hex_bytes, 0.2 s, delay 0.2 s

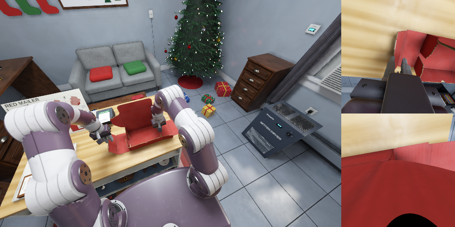R -85 736 471, -1 100 1, 92 1 38, 6. L -388 653 342, 7 100 3, 93 -7 36, 20. Base. Head -21 49. Camera 1546, 0 76 65, 100 0 0

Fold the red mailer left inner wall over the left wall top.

800800800800800800EF87FC6FE99575B7F37FFED8800800800800800
